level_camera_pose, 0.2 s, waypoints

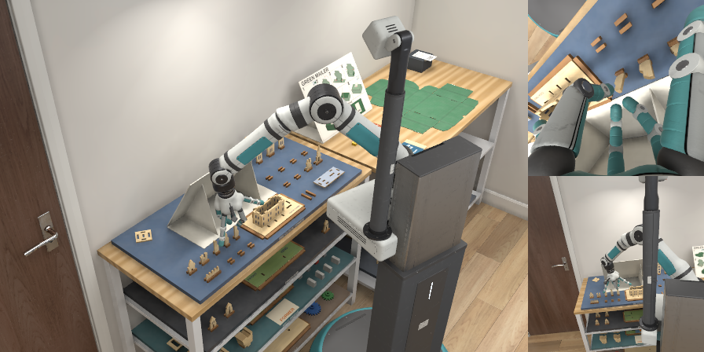R -116 1357 1634, 14 97 17, -76 0 64, 20, tips 0 -18 146, 110 -35 132, 10 15 147, -10 15 146, -111 -36 131. Base. Camera 1461, -1 58 81, 100 1 0
R471839658514597517424500564020t500500500i500500500m500500500r500500500l500500500 B500500500

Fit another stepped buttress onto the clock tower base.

R471845658514598517423500564020i504499496r499500500l498499499
